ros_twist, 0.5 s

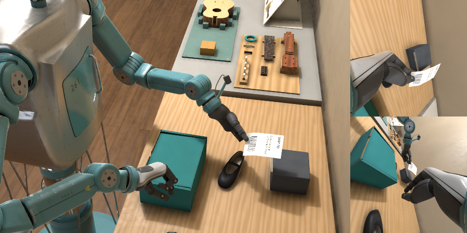R 415 -194 930, 46 6 -89, 52 79 32, 0, tips 16 38 124, 16 56 125, 6 43 74. L 603 76 922, 62 -78 -8, -34 -37 87, 0, tips 15 -40 124, 17 -50 125, 6 -45 63. Base. Camera 580 -946 1801, -15 77 -62, 98 19 0

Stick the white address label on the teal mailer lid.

right_twist: {linear: {x: 0.000, y: 0.000, z: 0.000}, angular: {x: 0.00, y: 0.00, z: 0.00}}
right_gripper: {position: 0.000}
right_thumb: {thumb_x: 0.000, thumb_y: 0.000, thumb_z: 0.000}
right_index: {index_x: 0.000, index_y: 0.000, index_z: 0.000}
right_middle: {middle_x: 0.000, middle_y: 0.000, middle_z: 0.000}
left_twist: {linear: {x: -0.138, y: -0.011, z: -0.014}, angular: {x: 0.38, y: -0.56, z: -0.86}}
left_gripper: {position: 0.000}
left_thumb: {thumb_x: 0.000, thumb_y: 0.000, thumb_z: 0.000}
left_index: {index_x: 0.000, index_y: 0.000, index_z: 0.000}
left_middle: {middle_x: 0.000, middle_y: 0.000, middle_z: 0.000}
cmd_vel: {linear: {x: 0.000, y: 0.000}, angular: {z: 0.000}}
